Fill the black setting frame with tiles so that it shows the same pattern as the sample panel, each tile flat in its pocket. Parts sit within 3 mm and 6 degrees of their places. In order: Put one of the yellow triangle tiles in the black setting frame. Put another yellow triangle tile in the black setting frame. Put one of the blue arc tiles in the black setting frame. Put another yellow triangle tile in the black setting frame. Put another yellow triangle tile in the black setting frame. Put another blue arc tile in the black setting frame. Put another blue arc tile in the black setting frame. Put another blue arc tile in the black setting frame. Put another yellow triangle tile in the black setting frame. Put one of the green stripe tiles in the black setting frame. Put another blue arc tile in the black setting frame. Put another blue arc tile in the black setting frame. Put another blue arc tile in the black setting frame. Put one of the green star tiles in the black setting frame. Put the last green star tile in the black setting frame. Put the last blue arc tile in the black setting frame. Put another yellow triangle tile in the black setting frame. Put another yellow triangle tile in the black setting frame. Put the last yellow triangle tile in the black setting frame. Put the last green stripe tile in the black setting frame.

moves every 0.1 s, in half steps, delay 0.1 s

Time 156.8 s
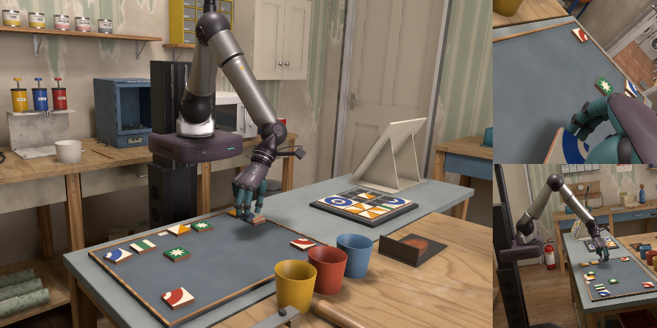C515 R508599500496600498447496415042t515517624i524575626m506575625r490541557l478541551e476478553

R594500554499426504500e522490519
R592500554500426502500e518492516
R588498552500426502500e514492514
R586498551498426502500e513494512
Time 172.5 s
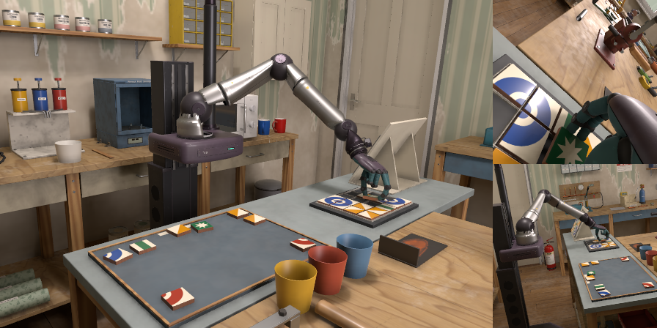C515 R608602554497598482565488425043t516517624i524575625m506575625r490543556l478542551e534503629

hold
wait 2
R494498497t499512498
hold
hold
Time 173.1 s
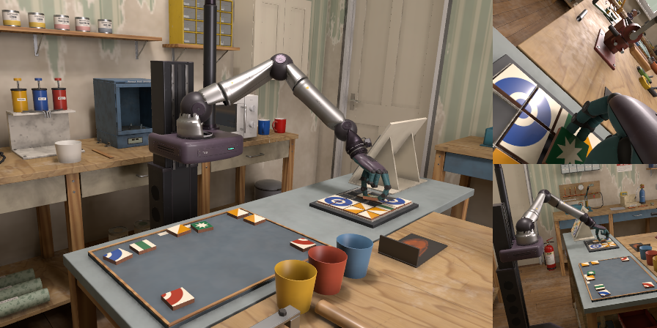C515 R608602554497598482565488425042t516517625i524575625m506575625r490543556l478542551e534503629

hold
hold
R496508499
R494516501500498502500
R494520501
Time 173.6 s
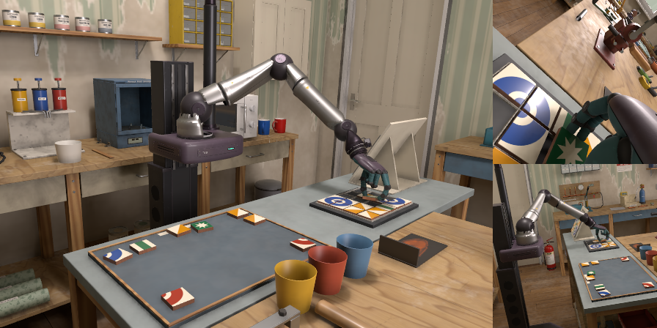C515 R608602554497598482565488425042t515517625i524575625m506575625r490543556l478542551e534503629

R496516501
R498510504
R497506508
R495502505507500493500
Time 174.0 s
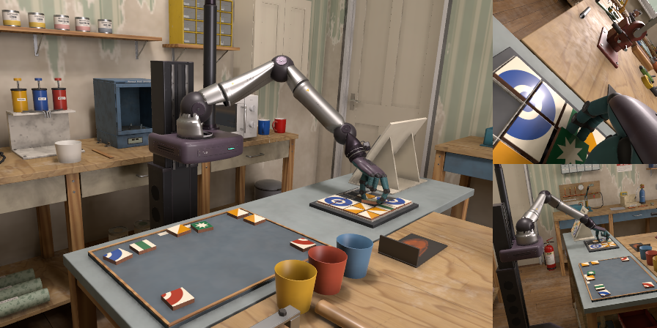C515 R607605554496598482566489426042t515517625i524575625m506575625r490543556l478542551e535505629

R494502501512500485500t500509499i499496500m500495499
R492500497512500485500t500503500i500499500m500498500
R494500497t500499500i500501500m500501500
Rt500497500i500503500m500503500
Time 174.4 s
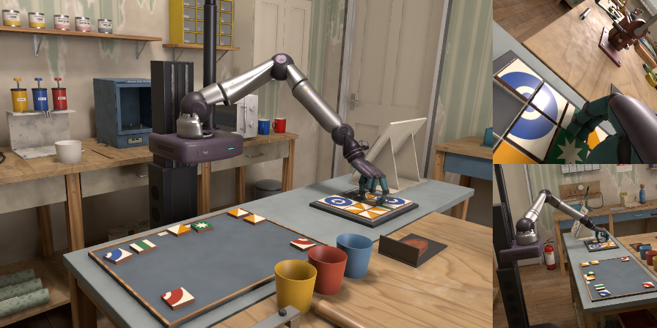C515 R607606554501599486565489425043t515517625i524575625m506575625r490543556l478542551e535503627

Rt500495500i500505500m500505500
Rt500495500i500507500m500505500r500500503l500498504
Rt500497500i500507500r500499504l500499503
Rr500498507l501498506
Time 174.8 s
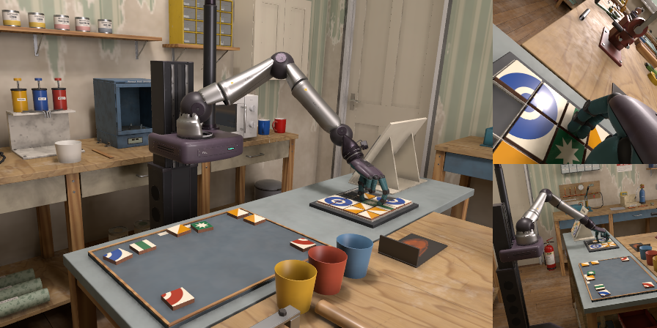C515 R607606554503599488565489425053t515512625i524580625m506580625r490543556l478541552e534502626

Ri500499500r500499504l501500503
Rr500501503l500500503
Rr500500502l500500502
Rt500501500r500500502
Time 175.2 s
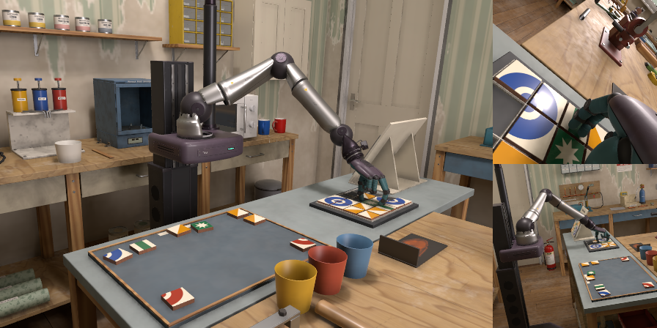C515 R607606554503599488565489425056t515511625i524582625m506582625r490542563l478540557e534502626

hold
Rr500500501l501500501
Rr500499501
R496496499
R496482499r500499501
R488466496
R454456484
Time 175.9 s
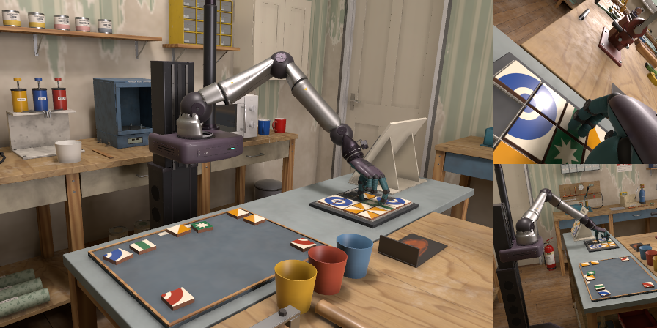C515 R607605554503599488565489425055t515512625i524582625m506582625r490540566l479540559e534502626

R411458468502500500500
R371470453502502500500
R346484444504504501500
R332492440504506501500
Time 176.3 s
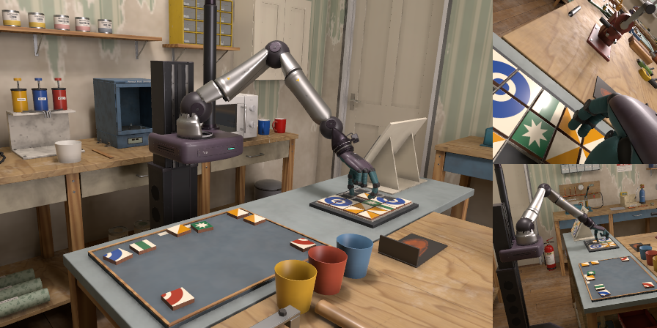C515 R594599549503599488565489425055t515512625i524582625m506582625r490540566l479540559e529492623

R329496438504506501500
R326498439506506501500
R325498437506506501500
R325500437506506501500
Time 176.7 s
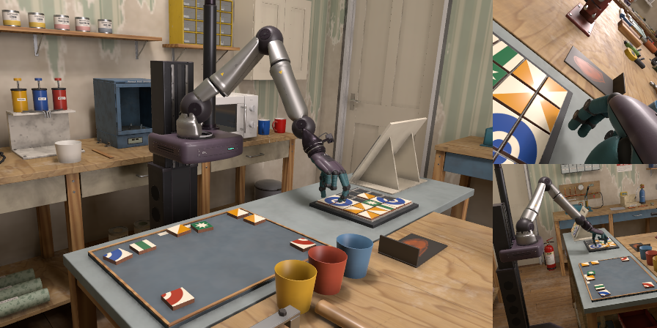C515 R568599539502600490562491422055t515512625i524582625m506582625r490540566l479540559e521481612

R327498437506506501500e432454401
R326498439506506501500e428460402
R326498439506508501500e420466401
R326500439506508501500
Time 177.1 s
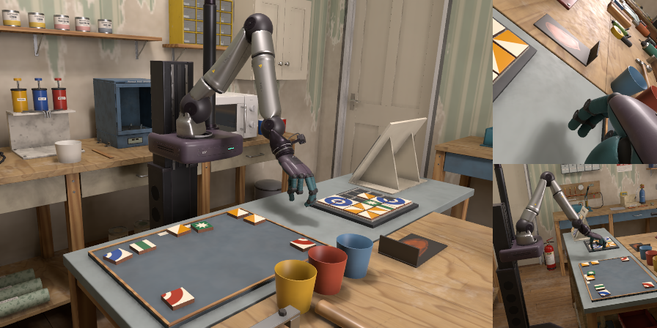C515 R541599529502600493560494420055t515512625i524582625m506582625r490540566l479540559e511473596

R327500437504508501500
R327498437504506501500
R327498437504506501500
R325498437506506501500
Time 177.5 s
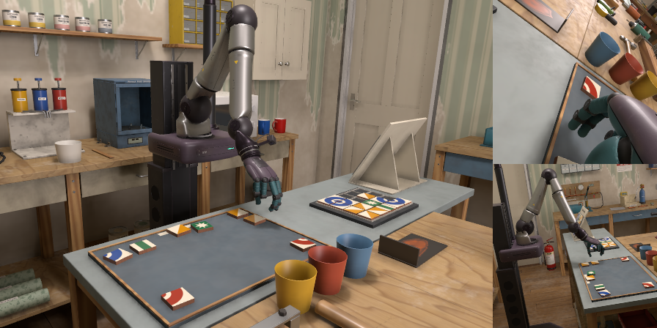C515 R515599519501600496557496418055t515512625i524582625m506582625r490540566l479540559e497469580

R325500437506506501500e402500427
R328508440504506501500
R338516445
R370524457502504500500
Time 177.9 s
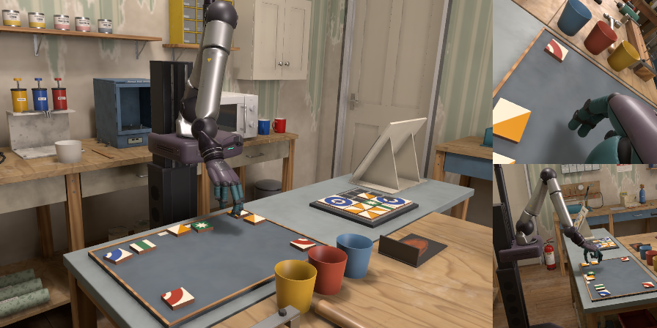C515 R488599508501600498554498416055t515512625i524582625m506582625r490540566l479540559e481468568

R409528470
R449522485
hold
R490504499
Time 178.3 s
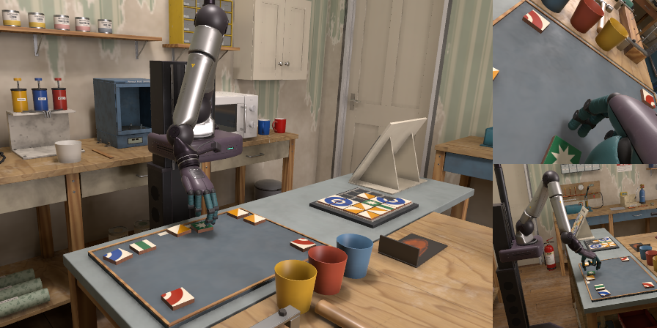C515 R474603503501600499553499415055t515512625i524582625m506582625r490540566l479540559e475473559

hold
hold
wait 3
R502498502
R501498504
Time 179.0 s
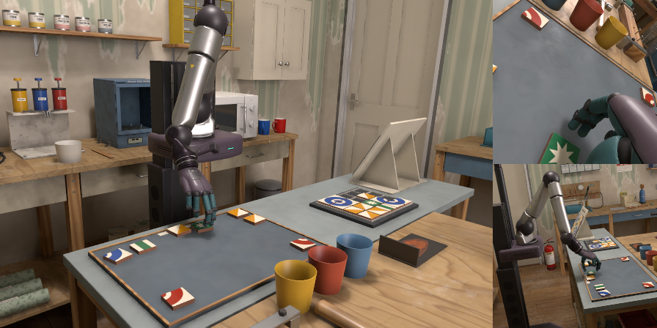C515 R473604503501600499553499415055t515512625i524582625m506582625r490540566l479540559e475473558

hold
hold
R500500502
hold
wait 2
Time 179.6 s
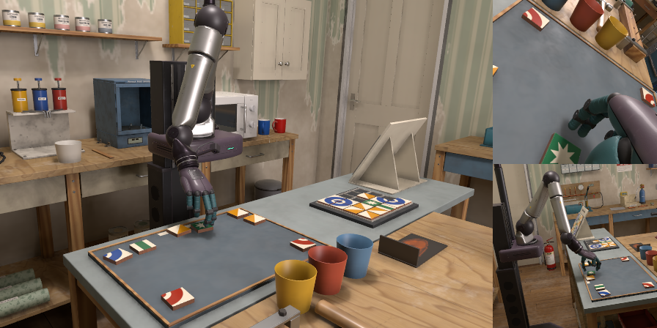C515 R474604503501600499553499415055t515512625i524582625m506582625r490540566l479540559e475473558

R496510501502500500500
R494522501t500501500m500499500
R494530501t500506500i500497500m500497500r500500499l500500499
R496528499t500504500i500495500m500495500r500500501l500499500
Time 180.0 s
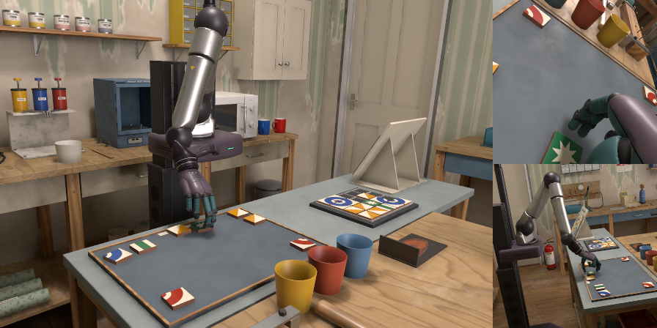C515 R473606503500600499553499415054t515512625i524582625m506581625r490540566l479540559e475474557

R498520502t500504500i500495500m500495500r500500501
Rt500504500i500495500m500495500
Ri500495500m500495500
Rt500501500i500499500m500499500
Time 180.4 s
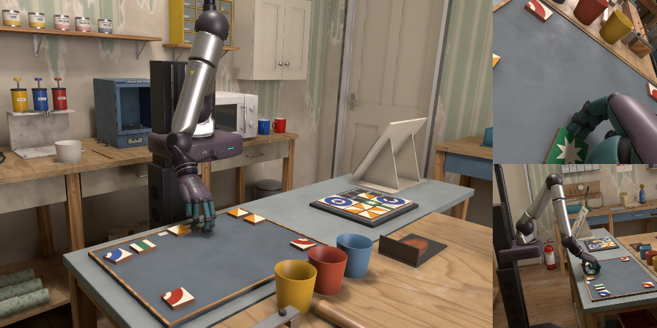C515 R473609503500600500553499415045t515516625i524576625m506576625r490540567l478539559e476477554

Rt500505499i500499500m500498499r500500499
Rt501510498i500497499m500496498r500500497l501501498
Rt501512498i500495499
R500498502r500500497l501501497
R500484502t501512498m500495499r500500497
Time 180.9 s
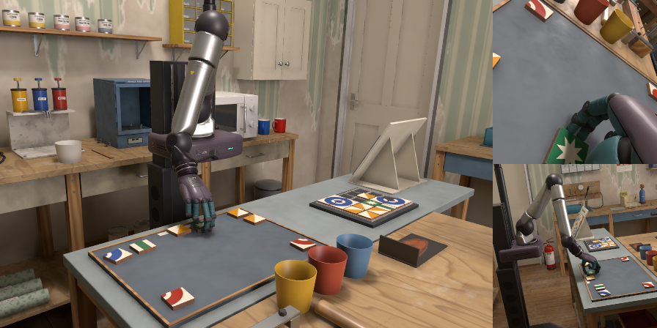C515 R473609503500600500553500415043t515517624i524575625m506575625r490540564l479540557e476477553

R504468502t501512498i499495499m500494499r500500497l500500498
R523450513r500500497l500500498
R547444524498498500500
R589452544r500501497l500501498
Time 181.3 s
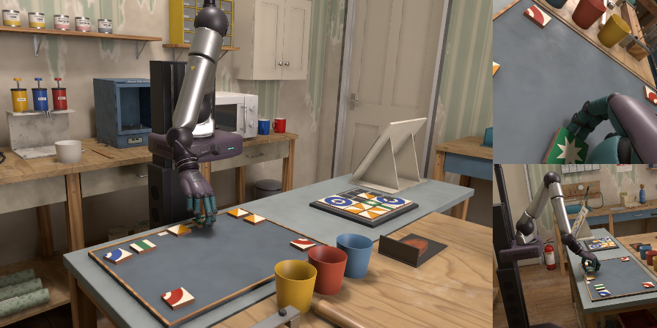C515 R475604504500600500553499415043t515518624i524575625m506575625r490540560l479540555e475474557

R623468560496496501500
R648482571496496501500r500501497l500501498
R659492579494494503500e595488581
R663496581e606498588
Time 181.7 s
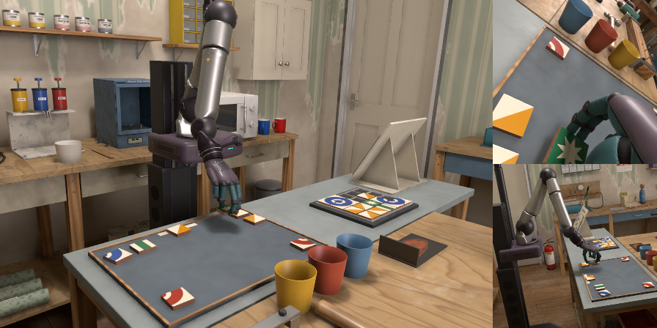C515 R494599512500600497555498416043t515518624i523575625m506575625r490541557l478541552e481468568

R663498581494494503500r500501499l500501499
R663498581494494501500
R663500581492494501500
R665498582492494501500r499502499
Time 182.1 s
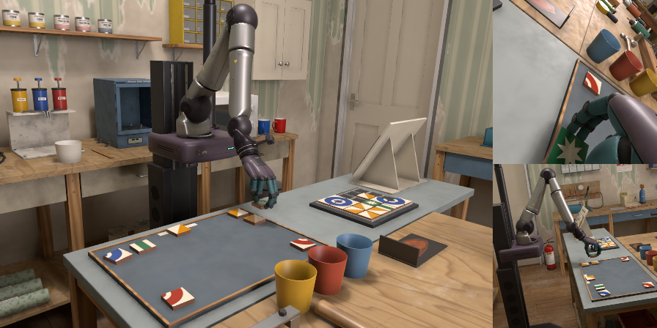C515 R519599525498600494557496418042t515518624i523575625m506575625r490542556l478542551e497468582

R667498582492492501500
R667498584492492501500
R667498582492492501500
R667498582492494501500
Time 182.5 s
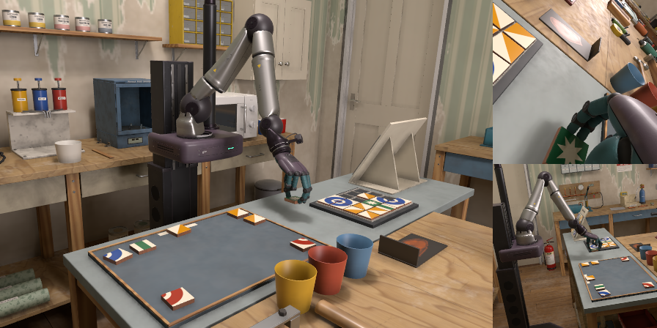C515 R545599537498599490560493420042t515518624i523575625m506575625r490543556l478542551e512473602

R667498582492494501500
R667498584492494501500
R665498584492494501500
R663502581494494501500
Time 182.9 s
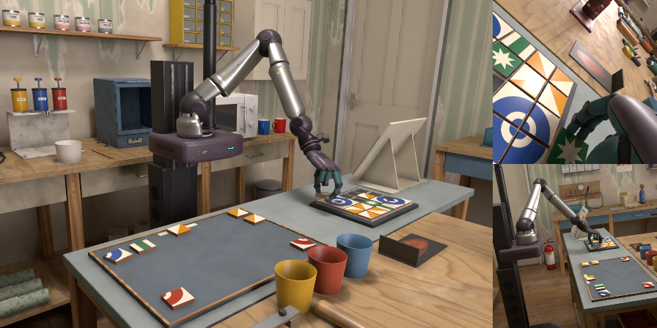C515 R571599549497599485563491423042t515518624i523575625m506575625r490543556l478542551e522483624

R657506579494494499500
R631512565
R597518549
R557514529498498500500
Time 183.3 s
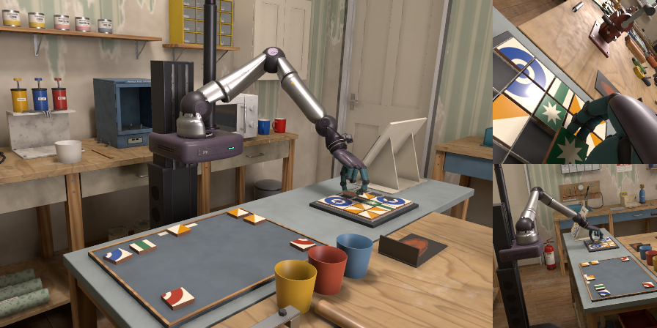C515 R594601561497598483565489425042t515518624i523575625m506575625r490543556l478542551e528497640

hold
hold
R500500502
hold
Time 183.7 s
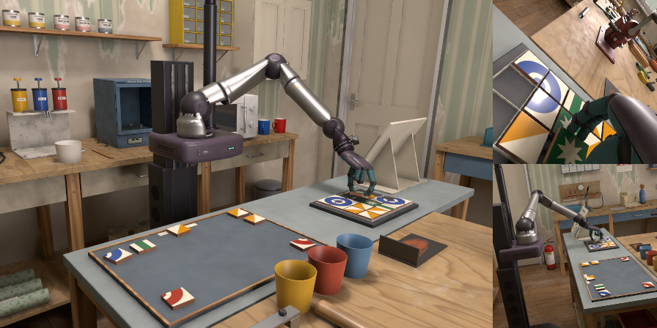C515 R600602564497598482565488425042t515518624i523575625m506575625r490543556l478542551e530503643

hold
hold
hold
R494496497
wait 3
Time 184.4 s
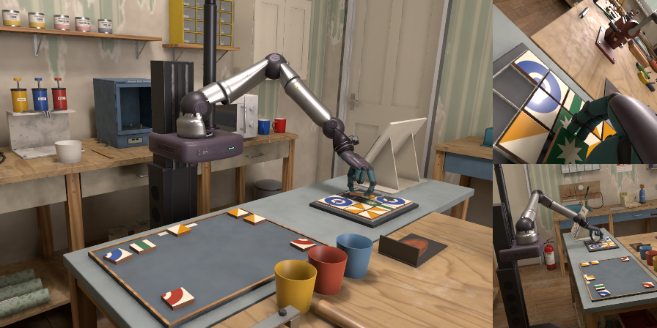C515 R600602563497598482565488425042t515518624i523575625m506575625r490543556l478542551e530503642

hold
R496510501500498502500
R494520501498498502500
R494522501
R496518501
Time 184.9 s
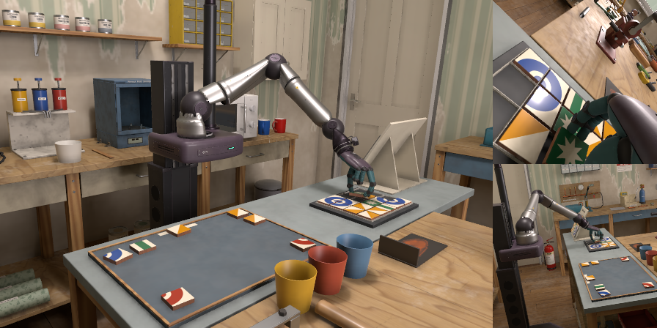C515 R599603563496598482566489426042t515518624i523575625m506575625r490543556l478542551e530504642

R497510506
R497506508
R495502505507498493500
R492502499512498485500t500509499i500496500m500495499
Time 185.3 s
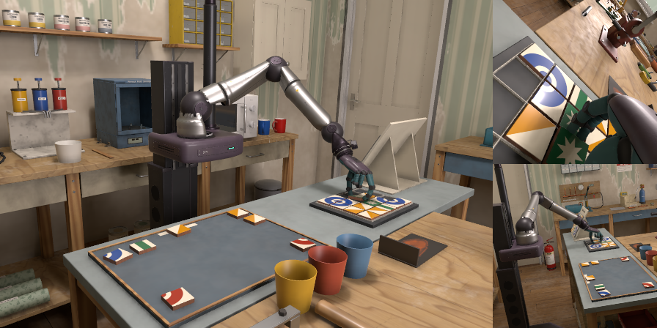C515 R599606564496598481566488426043t515518624i523575625m506575625r490543556l478542551e531506643

R492500497514498486500t500503500i500498500m500498500
Rt500499500i500501500m500501500
Rt500497500i500503500m500503500
Rt500495500i500505500m500505500
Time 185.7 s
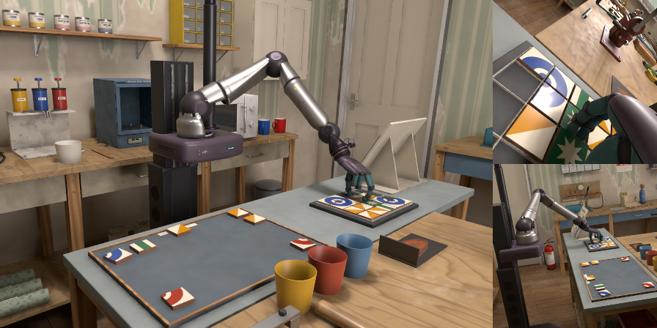C515 R599606564503599487566488426044t515517624i524576625m506576625r490543556l478542551e530501638

hold
Ri500503500
Ri500502500
hold
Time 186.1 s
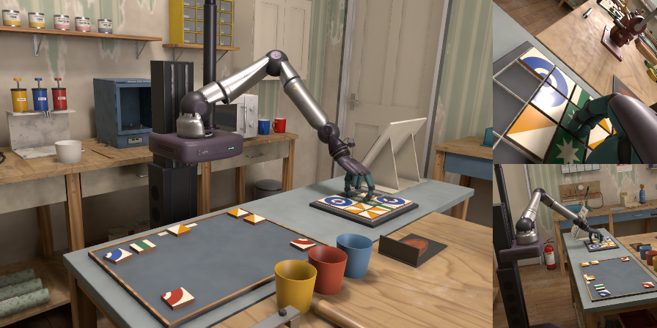C515 R599606564503599487566489426053t515512624i524580625m506581625r490543556l478542551e530500637

hold
Rm500501500r500499502l500499501
Rr500498506l501498505
Rr500499504l500499503
Rr501497504l501499505
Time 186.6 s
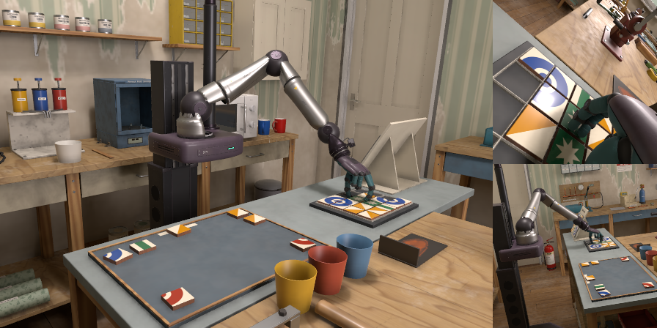C515 R599606564503599487566489426055t515512624i524582625m506581625r490542558l478541553e530500637

Rr500498504l500500503
R498496500l500500502
R496482499r500500502l500500502
R490466497r500500502
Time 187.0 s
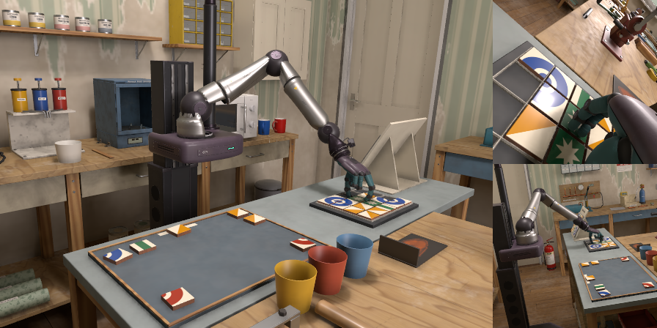C515 R599606564503599487566489426055t515512624i524582625m507582625r490539564l478540557e530500637

R459456477
R421458454r500501501l501499501
R382470430502498500500r500501501
R359482417502496500500
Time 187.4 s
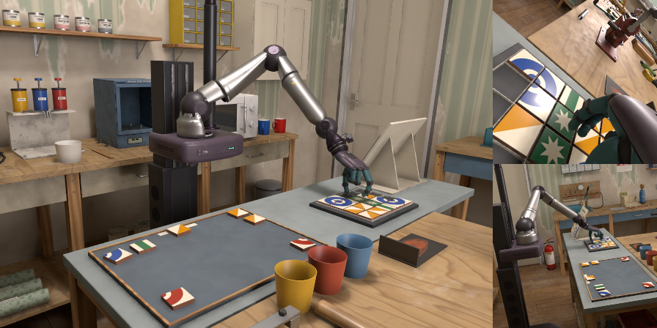C515 R594601561503599487566488426055t515512624i524582625m507582625r490540565l478540559e527494635

R348492410502494500500
R344496408502494500500e444426358
R343498407504494501500e436436353
R340498409504494501500e426444351
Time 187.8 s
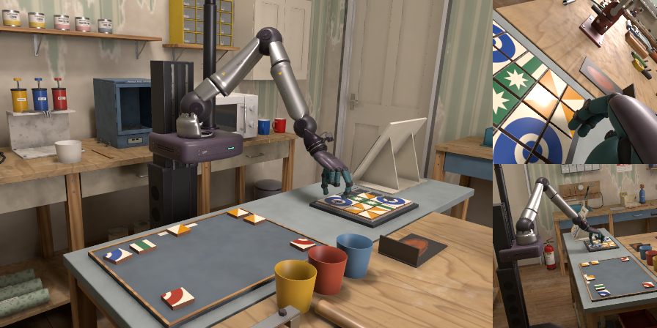C515 R572599547503599488568489427055t515512624i524582625m507582625r490540566l479539560e520480615

R340498409504494501500e416454352
R340498409504494501500e405462357
R343498407504492501500e396472364
R341496405504492501500e389480373
